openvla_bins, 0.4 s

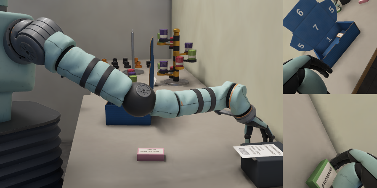R 359 167 1144, 8 99 12, 91 -12 40, 52, tips 13 6 105, 18 71 105, 3 71 105. L -311 -82 1618, 2 97 24, -99 -2 17, 55, tips 12 -5 105, 17 -73 105, 4 -73 105. Base. Camera 464, -2 -97 -25

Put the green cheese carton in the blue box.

126 110 123 128 126 128 118 128 128 128 128 128 128 128 128 128 128 128 128 128 128 128 176 128 128 128 128 128 128 128 128 128 128 128 128
